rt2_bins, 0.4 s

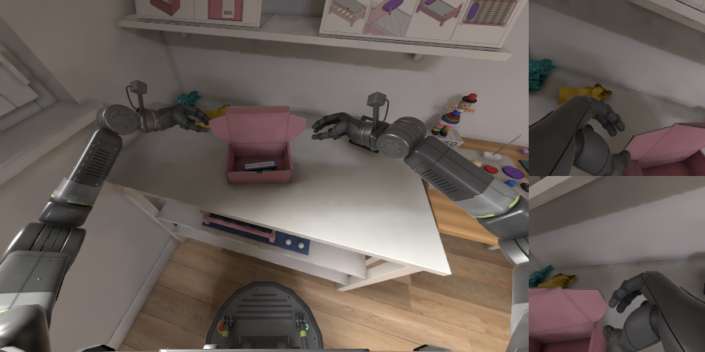R 581 -166 154, 21 79 -57, 97 -26 0, 25, tips 15 27 125, 24 67 126, 6 67 126, -10 40 66, -21 39 59. L 617 194 155, 7 -82 -57, -100 -8 0, 28, tips 15 -26 124, 23 -68 126, 6 -69 125, -10 -40 66, -21 -39 60. Base. Head 0 46. Camera 131 -1 514, 61 0 -79, 0 -100 0

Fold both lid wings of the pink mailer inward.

0 138 128 128 128 128 135 189 128 128 128 128 128 128 128 128 128 128 128 128 128 128 128 128 128 128 128 128 128 181 128 128 128 128 128 128 128 128 128 128 128 128 128 128 128 128 128 128 128 128
